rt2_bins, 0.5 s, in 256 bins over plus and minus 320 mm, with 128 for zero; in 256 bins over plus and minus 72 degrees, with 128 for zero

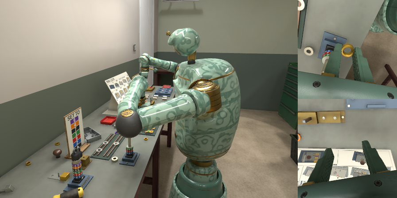R 327 -530 198, 0 0 -100, 3 100 0, 50. L 352 71 142, -1 0 -100, -99 12 1, 20. Base. Camera 319 942 558, -2 -95 -30, -100 2 0

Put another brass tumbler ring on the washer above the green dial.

0 128 128 128 128 128 128 138 144 153 137 128 128 128 254 128 128 128
